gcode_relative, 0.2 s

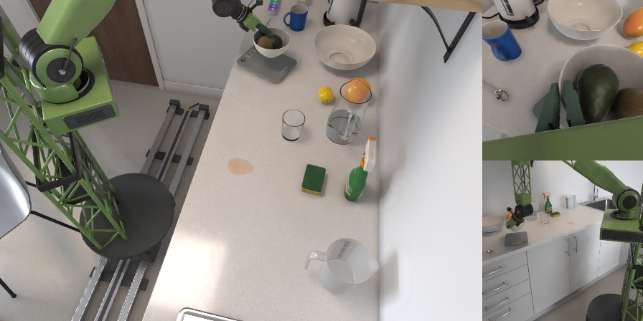R 845 118 123, 74 -21 -64, -9 -97 21, 11. Base. Camera 258 -980 1001, 21 52 -83, 92 -39 -1

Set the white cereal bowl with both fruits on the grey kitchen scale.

G91 G1 X1.0 Y2.7 Z-31.8 A0.0 B0.0 C0.0 S0.3
